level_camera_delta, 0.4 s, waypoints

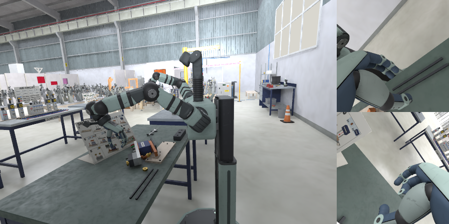R -241 203 1545, 0 100 1, -96 0 28, 26, tips 13 13 91, 13 66 91, 5 37 62, -8 34 55. L -258 294 779, 0 100 -1, -100 0 8, 40, tips 13 -13 105, 20 -66 105, 5 -66 105, -8 -34 55. Base. Camera 518, -1 19 98, 100 6 0

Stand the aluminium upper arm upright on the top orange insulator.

R500501501500500500501t500500500i499500501m500500500r500500500 L500499501500499500501t500500500i500500501m501501500r500500499 B515550489
